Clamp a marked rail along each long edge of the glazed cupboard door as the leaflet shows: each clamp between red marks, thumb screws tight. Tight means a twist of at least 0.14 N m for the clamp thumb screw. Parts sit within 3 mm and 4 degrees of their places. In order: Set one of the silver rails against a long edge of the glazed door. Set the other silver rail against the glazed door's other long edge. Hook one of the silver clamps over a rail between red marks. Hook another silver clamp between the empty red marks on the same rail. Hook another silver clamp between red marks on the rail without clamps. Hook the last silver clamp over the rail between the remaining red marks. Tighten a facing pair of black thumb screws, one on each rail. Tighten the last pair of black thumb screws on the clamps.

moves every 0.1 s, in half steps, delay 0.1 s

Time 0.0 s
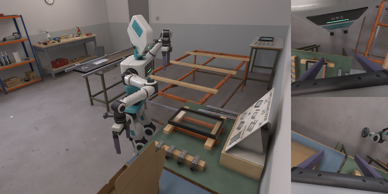C528 R458694461500600500532500595128e504628520 L538629616500600500533500595128e547575690

hold
B500500496
B500500487
B500500475
R497500500 B500500462
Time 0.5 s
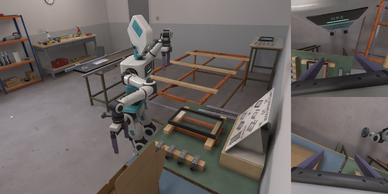C528 R454694461500600500535500594128e502628520 L538629615500600500535500594128e548575688

L498500499 B500500450
R497500500 B500500441
L498500499 B500500434
R498502499 B500500429
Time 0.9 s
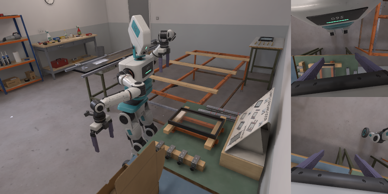C528 R419694467500600500552500586128e477628515 L531629602500600500552500586128e555575672

B500500425
R497500501 B500500424
B500500426
B500500430
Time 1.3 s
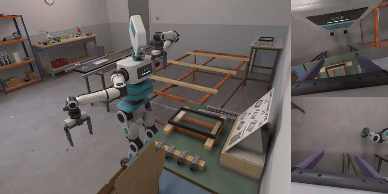C528 R380694483500600500570500572128e447628516 L519629589500600500570500572128e559575651

L500500500 B500500436
R502500498 B500500443
B500500453
B500500464
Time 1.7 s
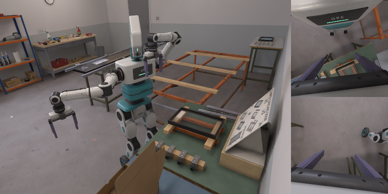C528 R353694500500600500581500558128e425628522 L509629580500600500581500558128e558575635

L502500500 B500500477
R502500498 B500500489
R504500498 B506500491
L502500500 B517500480
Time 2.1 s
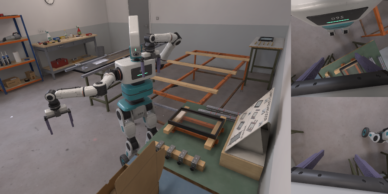C528 R346694506500600500584500554128e419628524 L506629578500600500584500554128e558575630

R500500498 B531499463
R498502498 B543498448
B551497438
R498502500 B554497434
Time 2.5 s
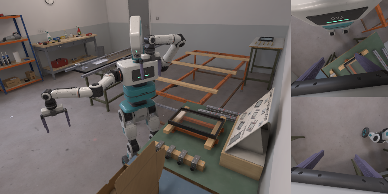C528 R336694510500600500591500541128e411628517 L504629558500600500591500541128e564575602

L498500500 B553497435
B548497441
B538498453
B525499468
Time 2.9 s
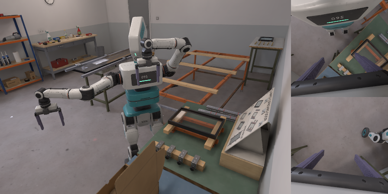C528 R325694516500600500597500526128e401628512 L499629536500600500597500526128e565575573

R502498501 B511500485
R502498499 L502498506 B503500502
R502498499 B503500516
B507500528
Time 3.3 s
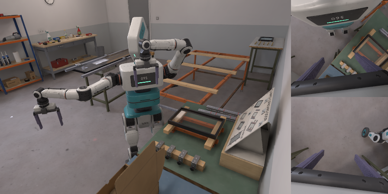C528 R324694514500600500597500524128e399629508 L498628531500600500597500524128e565575563

R503500495 L503502495 B512500538
B515501549
B518501558
R502498500 B520501565
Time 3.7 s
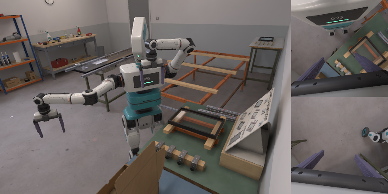C528 R338694491500600500594500535128e410628496 L508629528500600500594500535128e570575567

L502500500 B521501571
B522502575
R502500500 B523502576
B523501576
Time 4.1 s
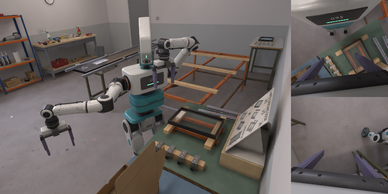C528 R370694452500600500584500555128e438629474 L528629527500600500584500555128e579575578

B521501575
B520502571
B519502564
R500498502 B517501556
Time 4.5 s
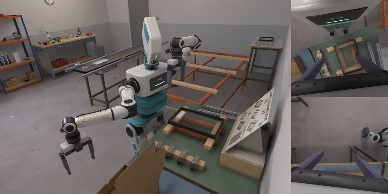C528 R410694422500600500569500572128e472629458 L548629530500600500570500572128e586575591

B514500547
R496500501 B511500537
R496500500 B507500526
R497500501 B504500514
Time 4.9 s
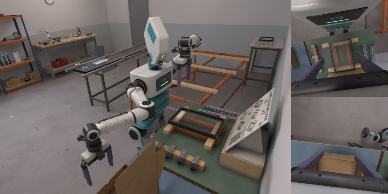C528 R438694408500600500559500581128e499629452 L560629534500600500559500581128e590575601

R496500500 L496498498
hold
L498500499
R502500501
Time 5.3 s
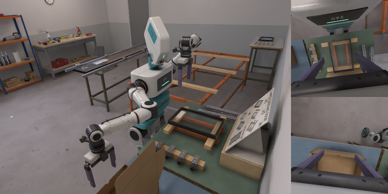C528 R439694407500600500558500581128e500629451 L560629534500600500558500581128e590575601

hold
hold
hold
E502500
E513504
